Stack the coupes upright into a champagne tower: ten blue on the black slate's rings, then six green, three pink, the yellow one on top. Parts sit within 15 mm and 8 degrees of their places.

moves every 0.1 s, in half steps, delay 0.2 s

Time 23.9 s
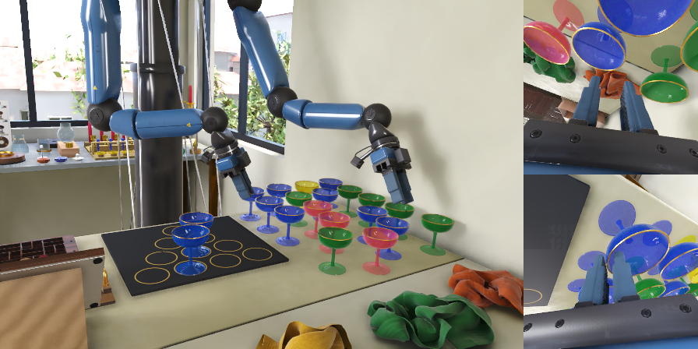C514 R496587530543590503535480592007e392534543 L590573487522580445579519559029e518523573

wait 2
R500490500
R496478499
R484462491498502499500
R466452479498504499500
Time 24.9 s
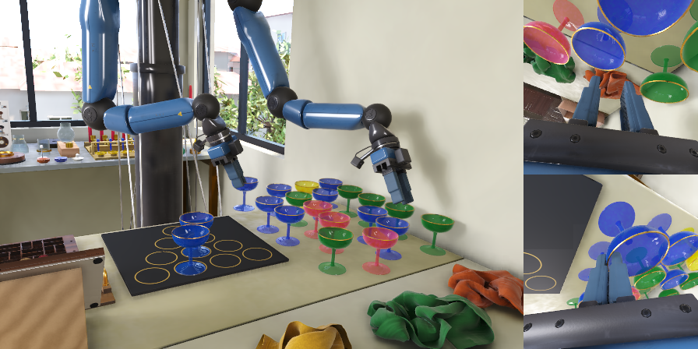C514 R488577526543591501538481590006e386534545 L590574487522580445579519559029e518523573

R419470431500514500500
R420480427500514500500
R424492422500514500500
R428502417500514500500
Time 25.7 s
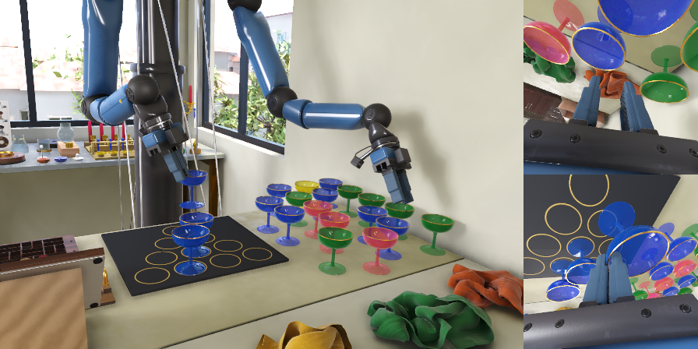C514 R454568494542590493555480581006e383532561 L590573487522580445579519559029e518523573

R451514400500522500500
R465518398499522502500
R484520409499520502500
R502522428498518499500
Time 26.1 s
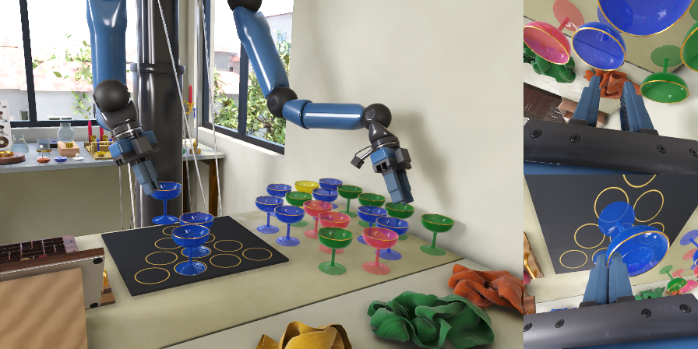C514 R441571473541590487566480572006e392534555 L590573487522580445579519559029e518523573

R508516453498514499500
R508508473500508500500
R504502488
hold
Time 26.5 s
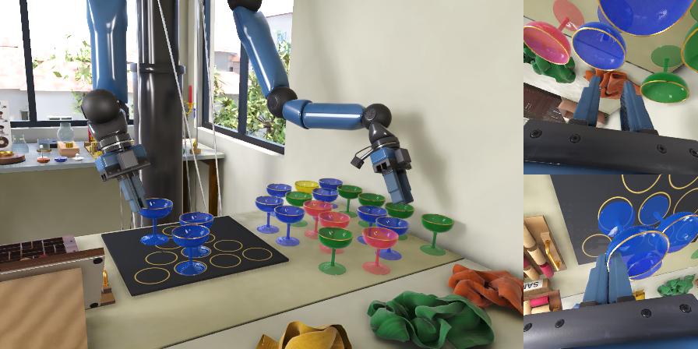C514 R440576457539590482575481563006e396535545 L590574486522580445579519559029e518523573

hold
R507508500 L501514498
R512518501 L504528495
R512528501 L504542495
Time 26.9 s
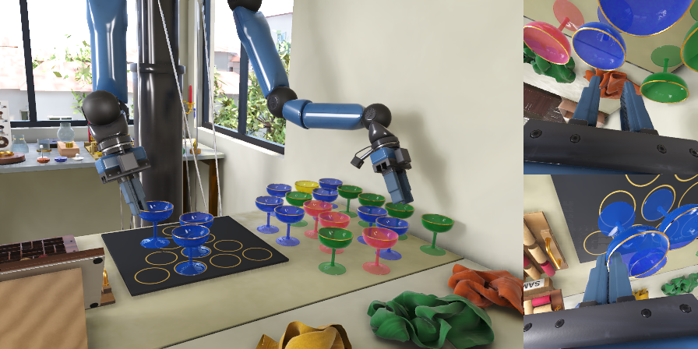C514 R440576456538591481576481562006e396535543 L590573487522580445579519559029e518523573

R509532502501500498500 L502548497
R506530502 L501542498
R502522501500500500522 L500530500500500500472
R499512502 L499518502
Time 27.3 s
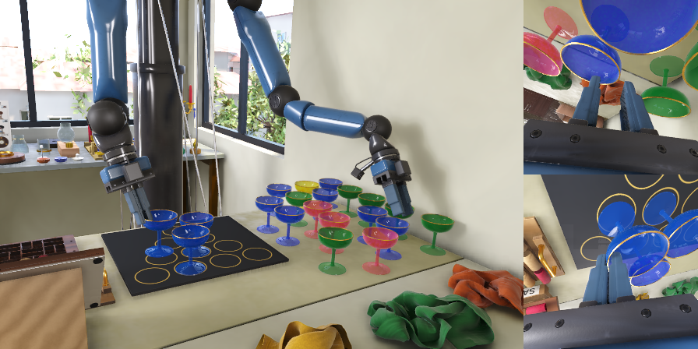C514 R443582456538590482576480562006e396535543 L591582486522580445579519559029e520521572

R500504500 L499506502
L500502500
hold
L500500500
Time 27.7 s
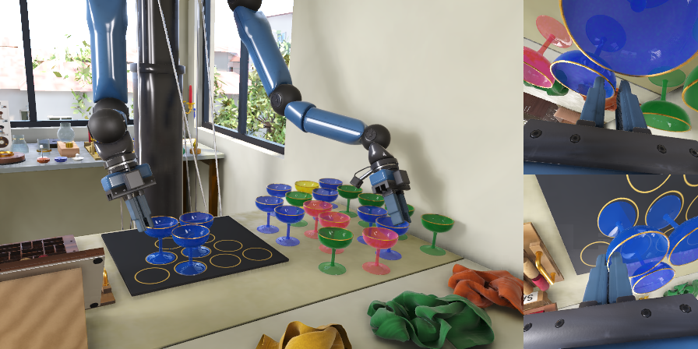C514 R443585456539590481576480562007e396535543 L591587486522580445579519559012e521521571

hold
hold
hold
R499496502 L500490500
R500490500 L500476500
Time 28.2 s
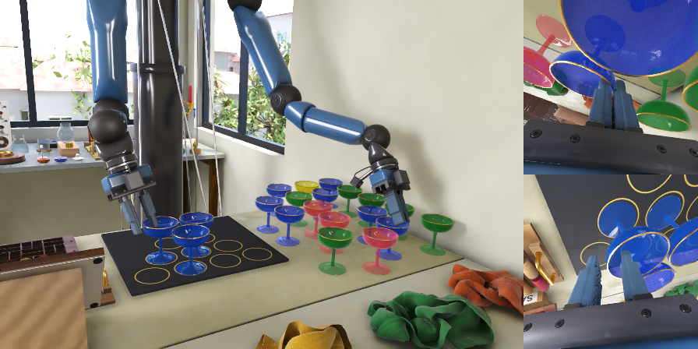C514 R443586456538590482576480562028e396535543 L591587486522580445579519559007e521521571

R500482500 L500454500
R500474500 L498436499
R502464501498502499500 L496414495499502502500
R506458499 L492400491499506502500
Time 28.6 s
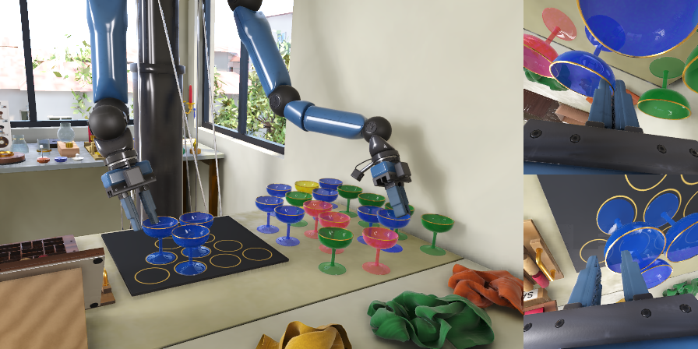C514 R443583456538591482576481562028e396535543 L591580486522581445579519559007e520521572

R512458497494502501500 L481396483498512499500
R519460492490504503500 L465408470498516499500
R523464493488506503500 L436440461500520500500
R528466493486506502500 L409474458500524500500
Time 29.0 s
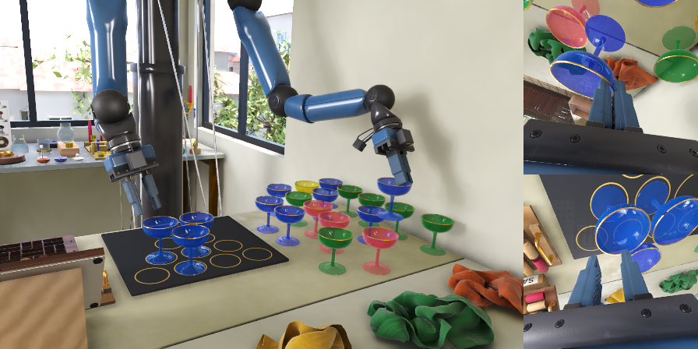C514 R445574456538590478577483561028e396535543 L587559483518580443582519553007e519522571

R528470493486504502500 L397496464500522500500
R528470493486504502500 L395504470499518502500
R530472493486504502500 L393510476499514502500
R530476493486504502500 L393514479499512502500
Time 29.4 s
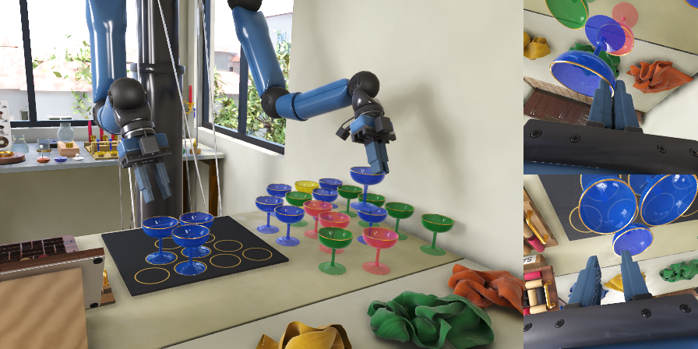C514 R451567454535588467580491559028e396535543 L568554474509580441590519540007e514523569

R525480494488504503500 L395518483500512500500
R518484496490504503500 L395522483500510500500
R511490498494502501500 L395526483499510502500
R506496499497500500500 L397530484499510502500
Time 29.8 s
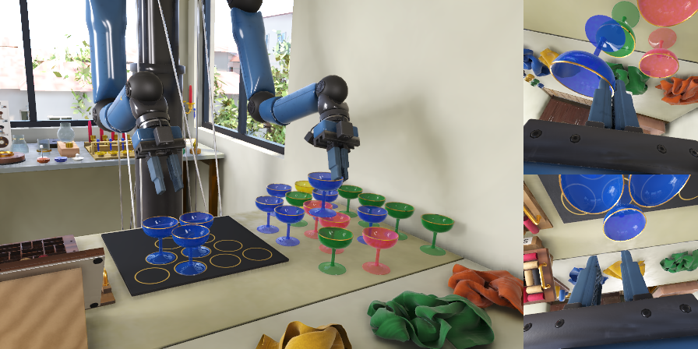C514 R457562452531585457582498557028e397535542 L544558470504580441593519531007e504527572

R503498500 L399534484500510500500
L399538484500510500500
L401540482499512502500
L404540484499512502500
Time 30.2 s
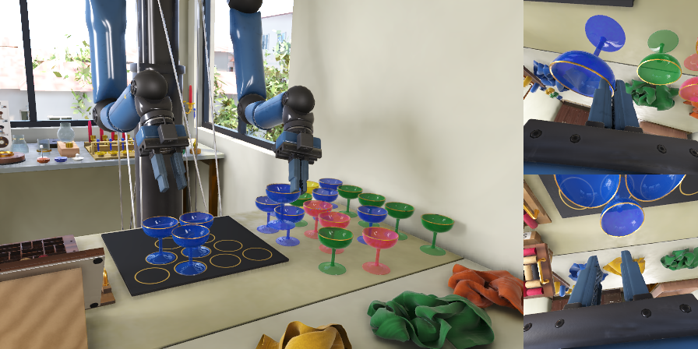C514 R458561452531584455582500557028e397535542 L521565466500580441595518524007e496529575

L419534488500508500500
L434526490500506500500
L456516492499506502500
L474508495
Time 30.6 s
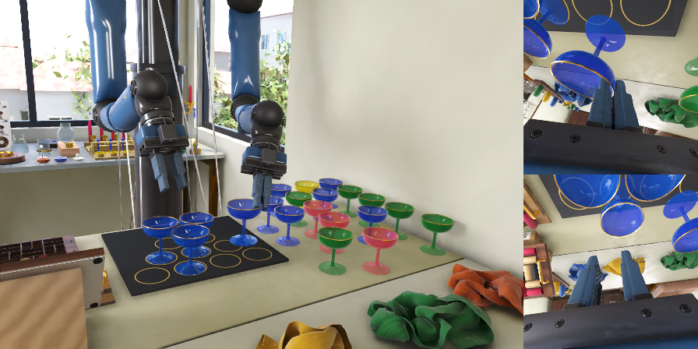C514 R458561452531584456582500557028e397535542 L501574462495580441597519518007e490530576

hold
hold
L499498502
hold
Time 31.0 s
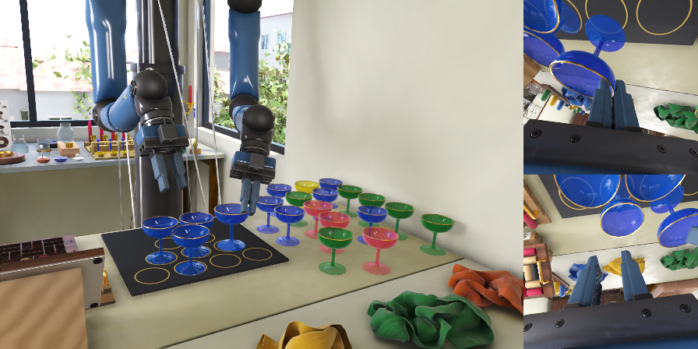C514 R459561452531584456582500557028e397535542 L496576461494580440597519515007e489530576

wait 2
L494508501
L492518501
L490528500
L492534501
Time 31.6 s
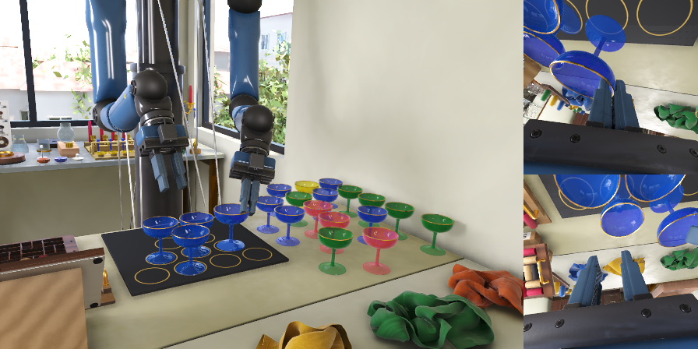C514 R458561452531584456582500557028e397535542 L496576461494580440597519515007e489530576

L494530501500500500500
L499522502500500500521
L500512500
L500504500
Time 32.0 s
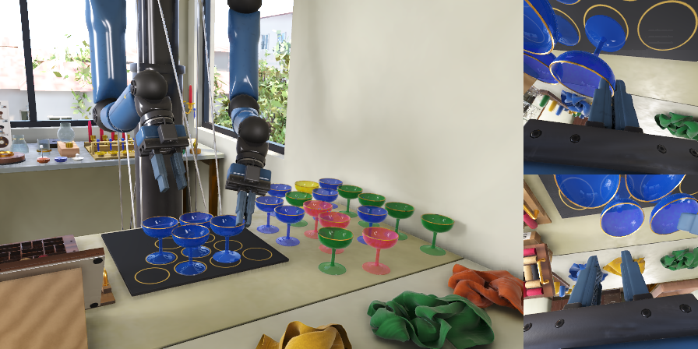C514 R458561452531584456582500557028e397535542 L494583461494580440597519515007e488530576

hold
hold
hold
hold
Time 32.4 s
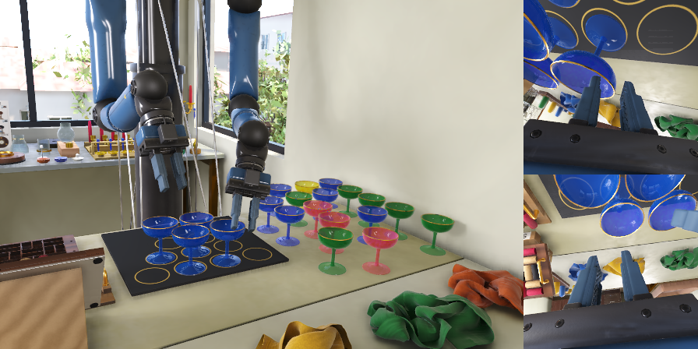C514 R458561452531584456582500557028e397535542 L494585461494580440597519515028e488530575

R508500506 L499490502
R517502511500498497500 L500478503
R528506516501496496500 L508462509501496498500
R537508524504494495500 L517452521504490498500
R545508530504492495500 L534456541506480495500
